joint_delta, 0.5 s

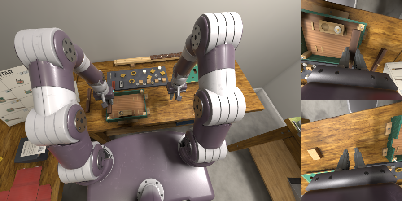R joints 1 25 18 120 0 17 -1, 373 -196 110, 0 0 -100, 0 100 0, 20. L joints -2 27 19 116 -2 19 3, 388 181 104, -1 1 -100, 0 100 1, 19. Torso joints 791. Base. Camera 7 -9 778, 47 -6 -88, -14 -99 0

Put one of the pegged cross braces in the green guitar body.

R500500500501500499500500 L478519532512517438507481
